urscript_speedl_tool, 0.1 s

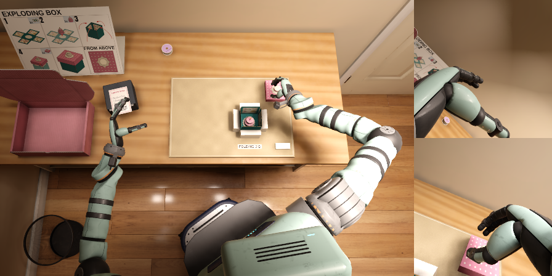R 275 1207 539, -41 89 20, 14 -15 98, 35, tips 13 16 104, 18 63 105, 3 63 105. L -213 946 344, 80 -15 58, 59 11 -80, 81, tips 13 10 103, 18 -89 104, 3 -89 105. Base. Camera 2114, 1 96 27, 100 -1 0

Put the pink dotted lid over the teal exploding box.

speedl(in_tool([-0.061, 0.073, 0.027, -0.25, 0.20, 0.67]), a=5) # right
rq_move(145) # right
set_thumb([0.000, 0.000, 0.000]) # right
set_index([0.000, 0.000, 0.000]) # right
set_middle([0.000, 0.000, 0.000]) # right
speedl(in_tool([0.000, 0.000, 0.000, 0.00, 0.00, 0.00]), a=5) # left
rq_move(0) # left
set_thumb([0.000, 0.000, 0.000]) # left
set_index([0.000, 0.000, 0.000]) # left
set_middle([0.000, 0.000, 0.000]) # left
set_base([0.000, 0.000, 0.00])
